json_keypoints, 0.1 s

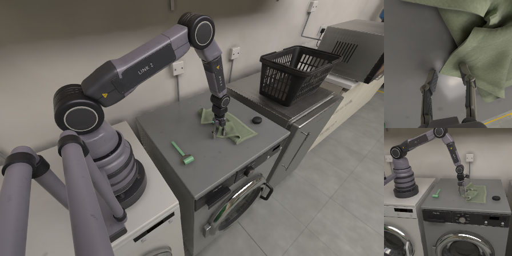R 475 -18 18, 8 -2 -100, 97 -23 8, 38. Camera 28 -431 575, 43 62 -66, 82 -57 0
{"arm": {"points": [464.8, -16.1, 137.7, 446.9, -11.8, 15.7, 502.6, -25.0, 20.6]}}

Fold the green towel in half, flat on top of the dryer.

{"arm": {"points": [470.5, -16.8, 137.7, 456.4, -14.2, 16.1, 503.6, -25.4, 20.2]}}
